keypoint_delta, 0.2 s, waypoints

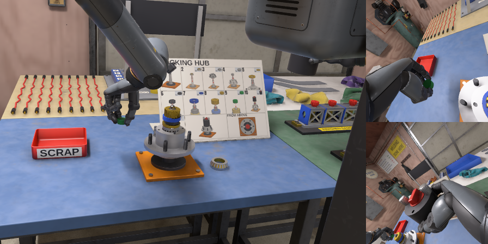R 378 158 1032, -95 26 -15, -16 0 99, 77, tips 10 1 123, 28 93 125, 6 95 125, -17 96 121. L -138 355 902, 0 100 -1, 85 0 -53, 18, tips 16 -31 122, 25 -66 125, 6 -65 123, -14 -43 56. Base. Camera 505, 3 36 93, 100 -8 0

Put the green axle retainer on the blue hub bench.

R500498498498500515503500486t508543495i498476500m500486499r500493501 L454528488487501511511500493t506474490i498518494m500509497r500500500 B500500500
